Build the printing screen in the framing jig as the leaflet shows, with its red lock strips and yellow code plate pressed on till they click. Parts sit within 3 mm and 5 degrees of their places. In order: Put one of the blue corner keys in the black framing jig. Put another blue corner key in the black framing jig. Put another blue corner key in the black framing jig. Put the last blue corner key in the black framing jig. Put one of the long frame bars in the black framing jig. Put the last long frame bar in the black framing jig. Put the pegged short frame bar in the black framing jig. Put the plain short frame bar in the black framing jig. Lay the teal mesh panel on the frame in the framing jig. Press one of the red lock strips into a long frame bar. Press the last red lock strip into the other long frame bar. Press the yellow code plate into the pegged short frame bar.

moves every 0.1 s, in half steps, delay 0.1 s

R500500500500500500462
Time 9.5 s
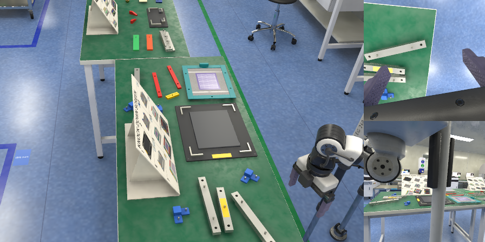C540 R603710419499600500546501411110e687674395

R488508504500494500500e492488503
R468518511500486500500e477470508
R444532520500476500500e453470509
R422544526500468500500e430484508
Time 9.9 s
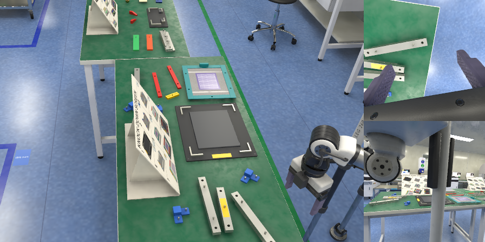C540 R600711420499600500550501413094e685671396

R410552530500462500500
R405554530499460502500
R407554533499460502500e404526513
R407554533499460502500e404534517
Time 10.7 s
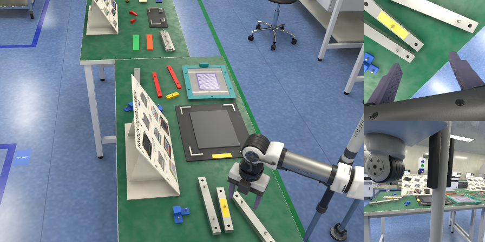C540 R560734433500600500589500455072e648676403

R405554532499460502500
R405554532499460502500
R405554530499460502500
R405554532499460502500
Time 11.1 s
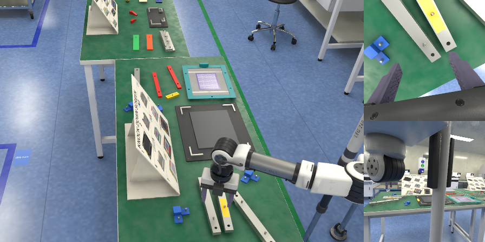C540 R541745440500600500598500482072e629682413

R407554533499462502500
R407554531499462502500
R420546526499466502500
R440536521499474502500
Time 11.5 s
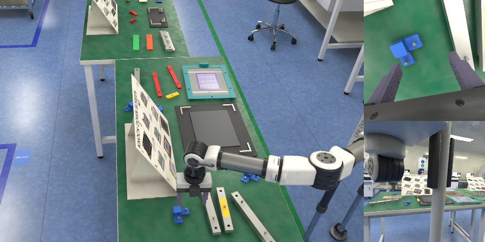C540 R521756446500600500599500510072e612690430

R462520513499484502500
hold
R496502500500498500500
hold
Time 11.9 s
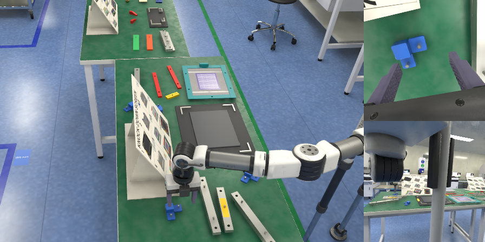C540 R515759448500600500598500520072e605694441

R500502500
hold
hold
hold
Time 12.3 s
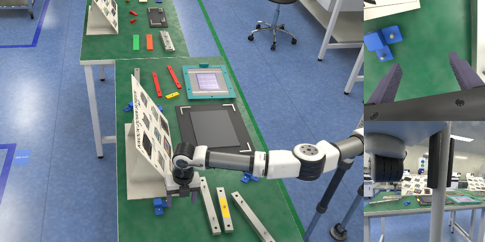C540 R515760448500600500598500520072e605694441

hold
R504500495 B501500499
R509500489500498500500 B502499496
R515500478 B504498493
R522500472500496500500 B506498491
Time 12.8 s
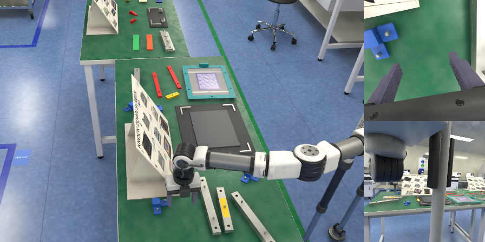C540 R515760448500600500598500520072e605694440

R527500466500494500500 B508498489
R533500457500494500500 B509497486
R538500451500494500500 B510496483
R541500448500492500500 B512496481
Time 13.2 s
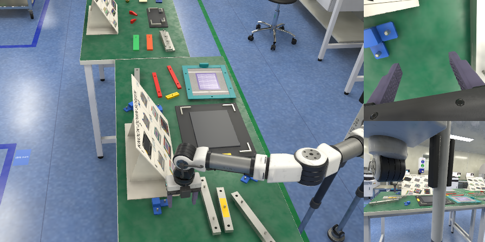C540 R515760448499600500598501520072e604693435

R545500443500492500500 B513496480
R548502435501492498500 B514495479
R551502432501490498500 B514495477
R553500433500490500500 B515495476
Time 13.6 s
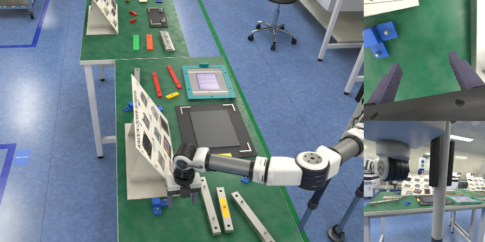C540 R515760447499600500598501520072e604692430

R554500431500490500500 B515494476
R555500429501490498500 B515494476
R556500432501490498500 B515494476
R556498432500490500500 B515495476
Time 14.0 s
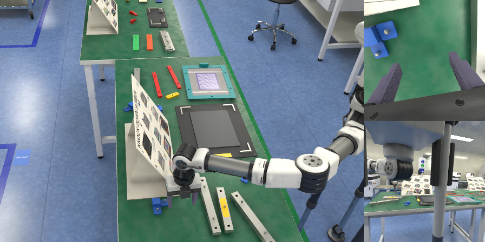C540 R515760448499600500598501521072e602690426

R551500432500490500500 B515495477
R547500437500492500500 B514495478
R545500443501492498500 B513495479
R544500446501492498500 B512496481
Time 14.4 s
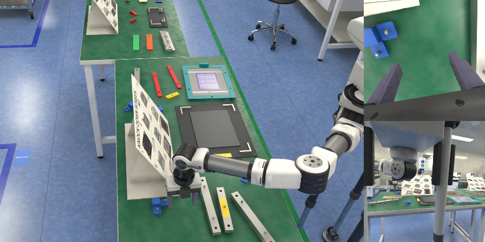C540 R515760448499600500598501521072e602689425

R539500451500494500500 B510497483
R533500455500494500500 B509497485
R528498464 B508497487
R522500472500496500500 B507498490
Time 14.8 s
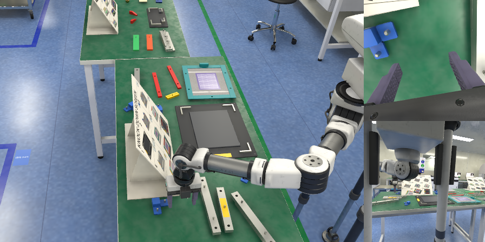C540 R515760448499600500598501520072e602688424

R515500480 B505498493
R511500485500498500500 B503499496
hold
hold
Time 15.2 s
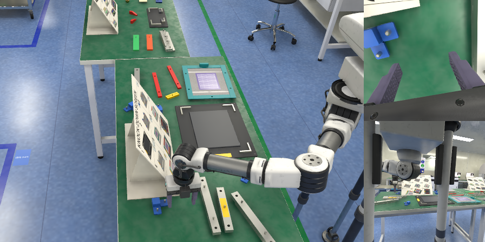C540 R515760448499600500598501520072e601687424

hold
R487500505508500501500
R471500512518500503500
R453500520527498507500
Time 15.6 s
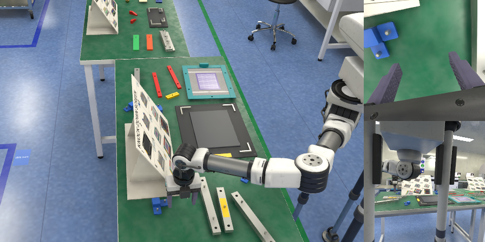C540 R514760448499600502598501520072e601688424

R442498526534498507500
R437496528537498509500
R439496527536498508500
R450498521529498508500
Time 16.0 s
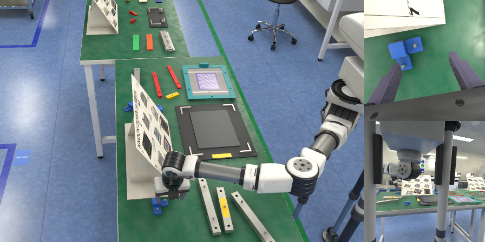C540 R503759453494597524598501521072e596696428

R466498514521498506500
R482500508512498503500
hold
hold
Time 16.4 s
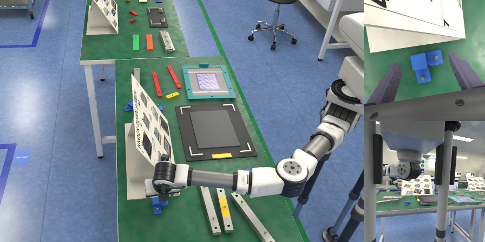C540 R496759456490591540597501523072e591701432

hold
R500522500499500502500
R500544500
R500552500
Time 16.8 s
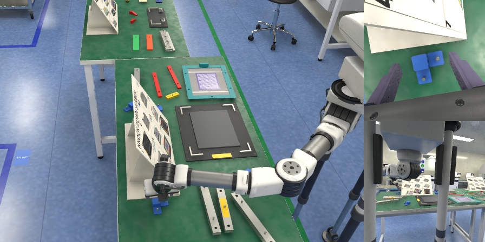C540 R495760456490591540597501523072e591702432

R500542500
R500524500
hold
hold
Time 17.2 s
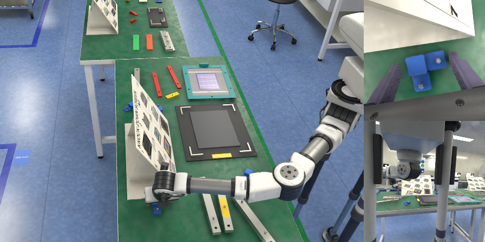C540 R495769456489591540597501523072e591707432

R500500500498500499464
R500502500
hold
hold
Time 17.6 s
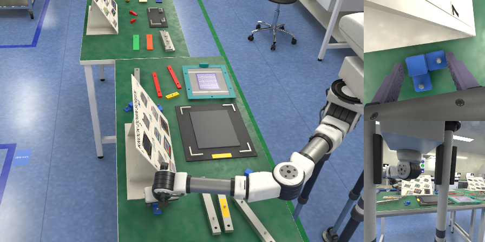C540 R495769456490592539597501523056e591706432

hold
hold
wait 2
R500480500500498500500
R502458496500494500500
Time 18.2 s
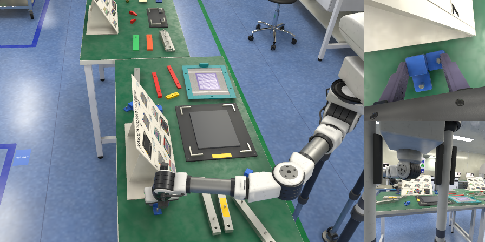C540 R495769456490592539597501523049e591706432

R511432485500482500500
R524426469502470501500
R544442446502464501500
R561472436502462501500
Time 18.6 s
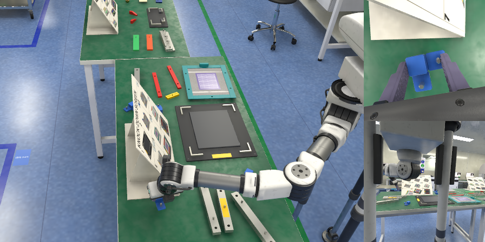C540 R499755451483591537593502538049e596700427

R570494470500460500500
R572502521500460500500
R559500567500462500500
R541498590501462498500
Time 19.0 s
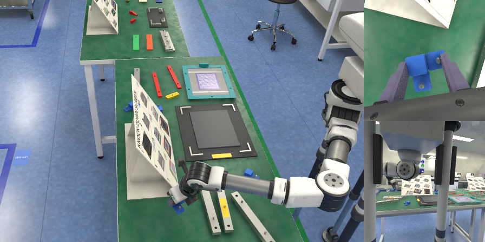C540 R513754449473591531578502563049e615696417

R527496604503460499500
R521496606503460499500
R517494606502460501500
R517494606500460500500
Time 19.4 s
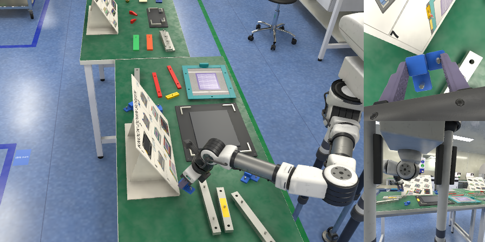C540 R518753470466591523558501582049e618689416

R517494606500460500500
R518496605500460500500
R518496605502460501500
R518496605502460501500
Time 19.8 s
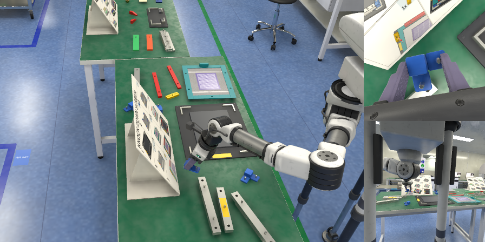C540 R522752492461591512532501595049e608680421

R520496605502460501500
R518502605500460500500
R518520598500460500500
R515540584500462500500
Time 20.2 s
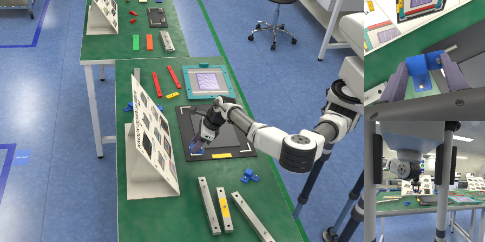C540 R526752514459591502505500600049e592678433

R511552552502470501500
R505548524502478501500
R502530505500488500500
hold
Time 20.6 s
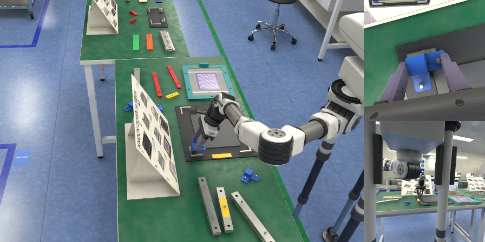C540 R528762524459591494485499599049e579684445

R500500500
hold
hold
R501504503
R501508503
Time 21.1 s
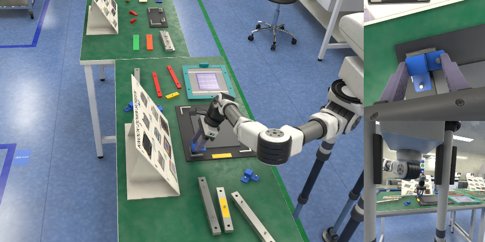C540 R528763524459591493484500599049e579684446

R501514503502498501500
R502516501
R502516501500500500500
R500512500
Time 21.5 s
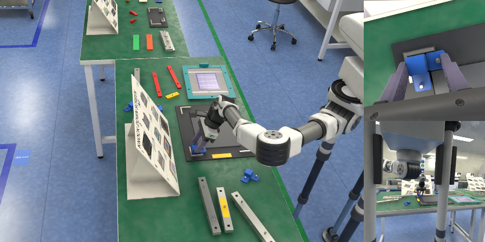C540 R528766524459591494483499599049e578686446

R498508499
R500506500500500500515
R500502500
hold
hold
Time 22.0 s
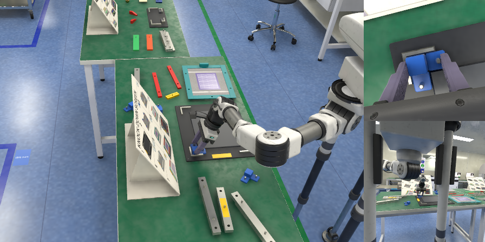C540 R528767524459591494484500599049e578687446

hold
R500500500
hold
hold
R500482500
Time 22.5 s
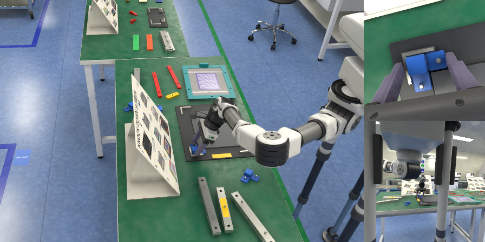C540 R528767524459591494484500599064e578687446

R499466502501500498508
R491452505500508496500
R482450512501516492500
R472466516501518492500
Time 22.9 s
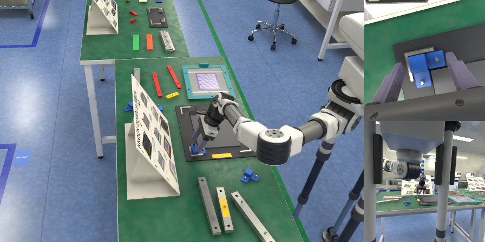C540 R527761525460592495486500599064e579684446

R469488518500516494500
R479500513
hold
hold
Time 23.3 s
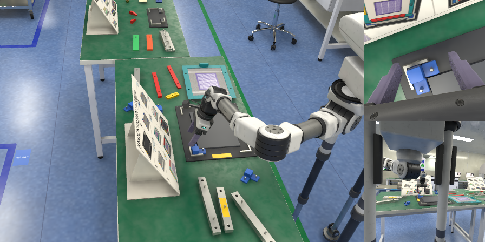C540 R522757528464593499496500600072e577682448

hold
R500500500
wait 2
B500499500
B501495500
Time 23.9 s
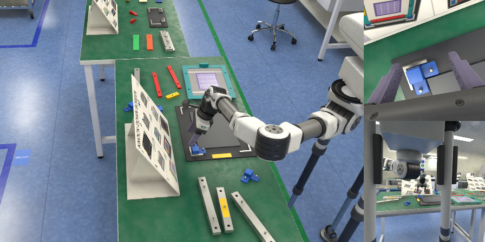C540 R522757528464593499496500600072e577682448

B502489500
B504483500
B505478500
B506473500
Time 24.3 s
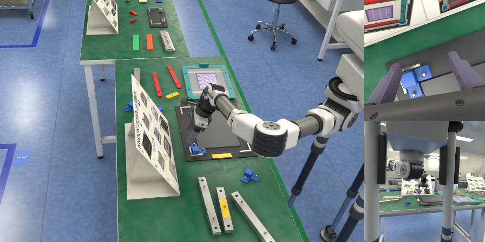C540 R520757533464593499496500600072e576682451

B506469500
B507465500
B508462501
B508459501
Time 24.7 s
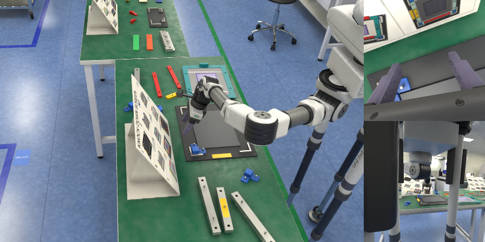C540 R515757545464593499496500600072e571682463

B508457500
B509456500
B509456500
B509456501
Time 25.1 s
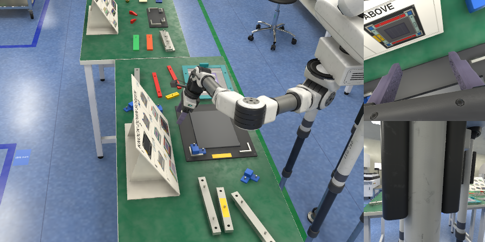C540 R509757562464593499496500600072e565682480

B509458500
B508460500
B508462500
B507465501
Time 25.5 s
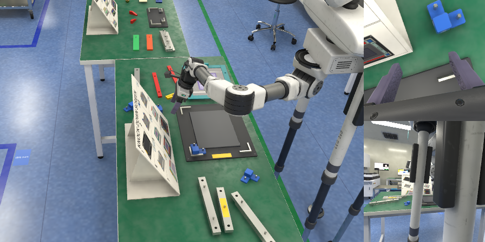C540 R502757579464593499496500600072e558682497

B506469501
B505474500
B504479500
B503485500
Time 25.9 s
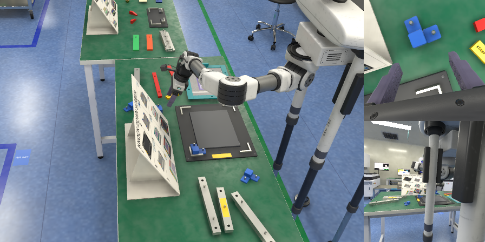C540 R497757590464593499496500600072e553682509

B502490500
hold
hold
hold
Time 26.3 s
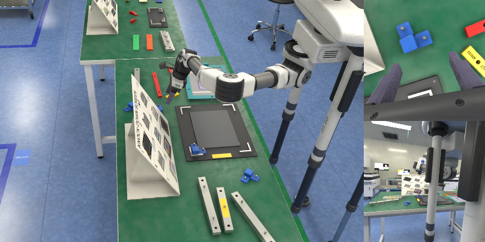C540 R496757594464593499496500600072e551682514

hold
hold
R487502499499506497500
R474502500500514494500
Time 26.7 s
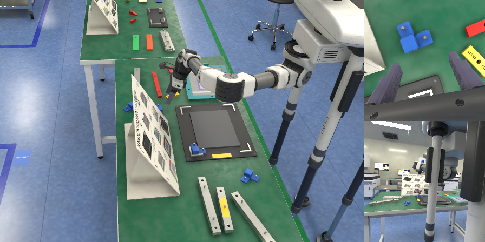C540 R496757593464593499496500600072e552682513

R459504500500524489500
R448504500499530487500
R442504500499532487500
R441504497497532486500
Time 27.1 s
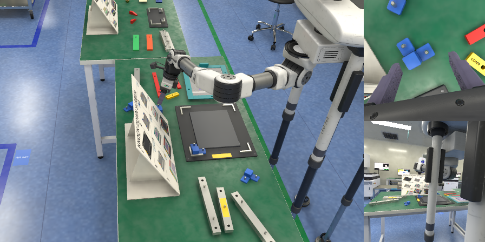C540 R487758593472596504514500599072e550684515

R441504497497534486500
R441504497495534485500
R441504497495534487500
R441504497494534489500
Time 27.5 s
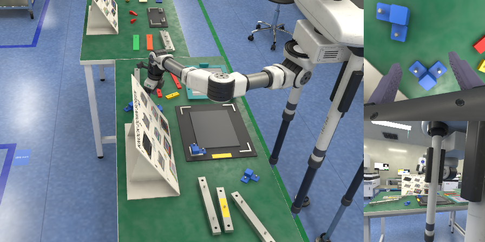C540 R474758593484598507537500593072e545688522

R441504497494534489500
R439502497492534488500
R439502497492532488500
R443504496491530490500
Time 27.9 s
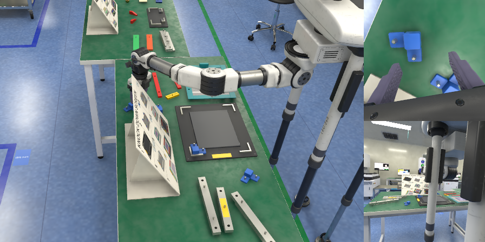C540 R461759592494600505558499581072e539692535

R454502496492524493500
R469500496493518497500
R484500498496510498500
hold
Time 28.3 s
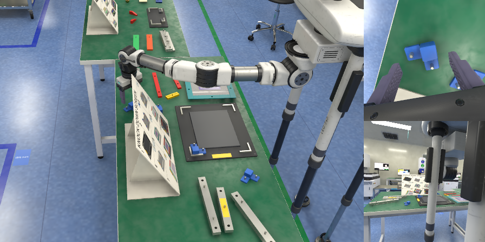C540 R453760591500600501571500571072e535694551

hold
hold
R500522500499500502500
R501544498
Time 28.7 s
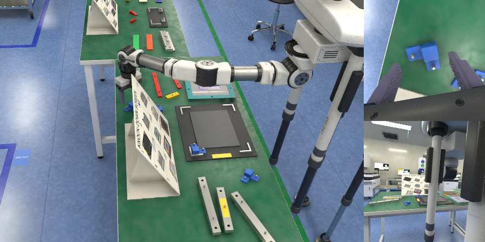C540 R453760591500600501571500571072e534694553

R501552498499500502500
R498542499
R500524500
R500508500
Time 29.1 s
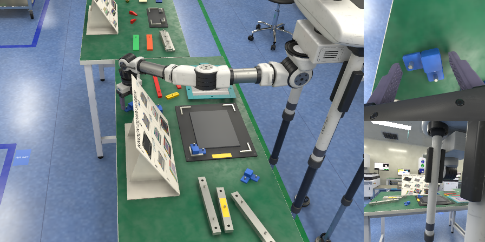C540 R453769591499600500571501571072e534699552

R500500500
R500500500500500500464
hold
R500502500
hold
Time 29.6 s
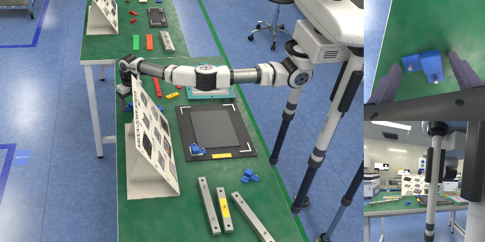C540 R453770591499600500571501571068e534699553

hold
hold
hold
hold
R500478500500496500500
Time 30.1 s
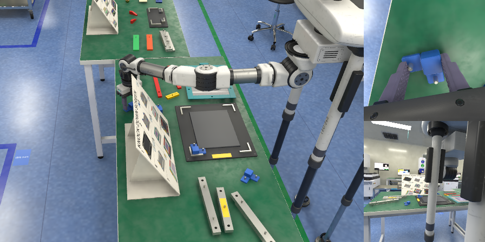C540 R453770591499600500571501571049e534700553

R504454500500492500500
R520428499502482501500
R542420498501470498500
R572436493501462498500
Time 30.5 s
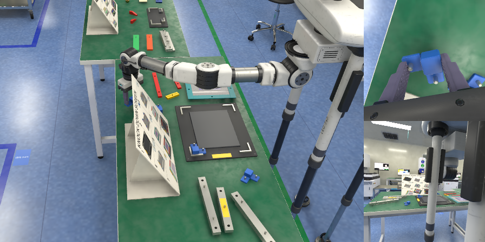C540 R456760591498600501564501577049e535695549

R601466492501460498500
R615488489501460498500
R619496490501460498500
R619500490501458498500
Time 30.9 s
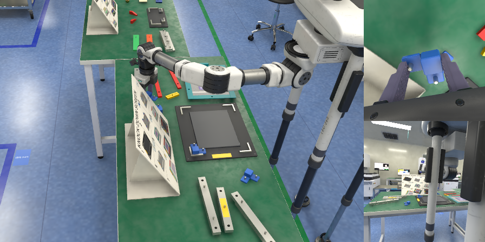C540 R476753589498600500540500592049e541686530

R619502490501458498500
R619502490501460498500
R618504492502460496500
R611520492502460496500
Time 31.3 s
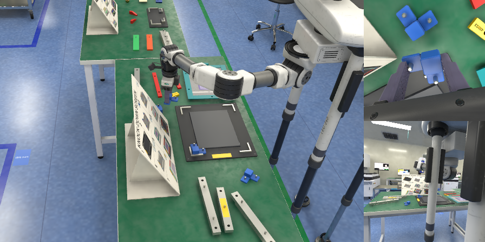C540 R500753587498600500512500599049e550681516

R598540493501462498500e529510462
R565552494501468498500e517518475
R533550498501478498500e505520489
R511532500500488500500e499514497
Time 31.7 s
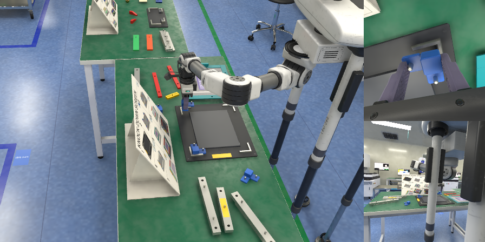C540 R517761586499600501487499599049e557681508

R502512501500496500500
R500500500
hold
hold
R500504500
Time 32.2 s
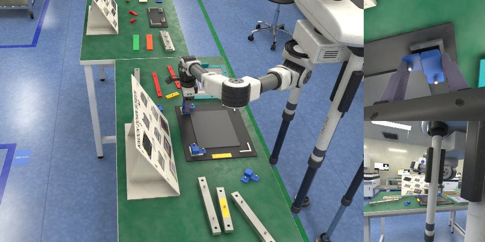C540 R518764586500600501484499599049e556683507

R499508502
R499512502
R500514500
R500516500
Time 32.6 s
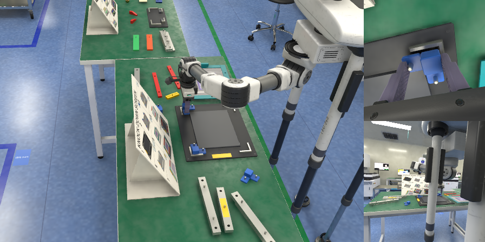C540 R518765586500600501484499599049e556684508

R500514500
R500510500
R500506500500500500515
R500502500
